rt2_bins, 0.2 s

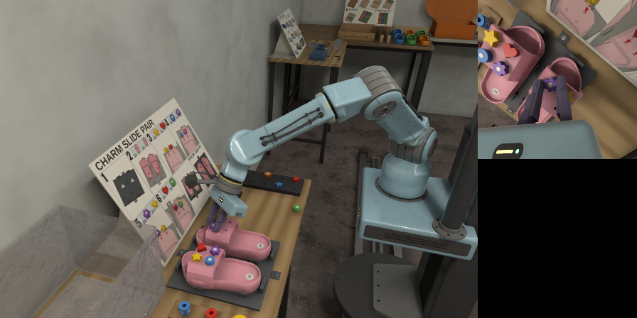R 548 493 86, 30 38 -88, 76 -65 -2, 22. Base. Camera 272 1150 673, 26 -82 -50, -95 -30 0

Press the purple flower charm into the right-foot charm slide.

0 128 128 128 129 128 128 142 128 128 128
